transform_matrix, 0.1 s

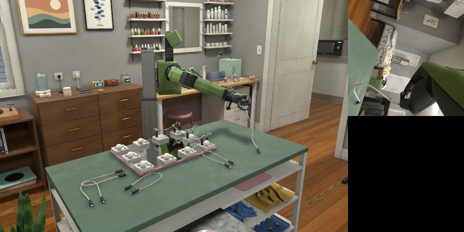R 411 -626 997, -23 -94 -24, 93 -29 23, 0, tips 14 37 124, 16 58 125, 7 45 63, -10 43 56. Base. Camera -128 -2048 1415, 9 95 -29, 99 -11 -2
matrix: 0.287 0.929 -0.234 0.411 0.174 -0.291 -0.941 -0.626 -0.942 0.229 -0.245 0.997; gripper: 0.000; thumb: 0.014 0.037 0.124; index: 0.016 0.058 0.125; middle: 0.007 0.045 0.063; ring: -0.010 0.043 0.056
base: 0.000 0.000 0.000

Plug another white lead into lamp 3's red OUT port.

matrix: 0.208 0.964 -0.164 0.405 0.273 -0.218 -0.937 -0.583 -0.939 0.150 -0.308 0.964; thumb: 0.015 0.048 0.120; index: 0.018 0.047 0.121
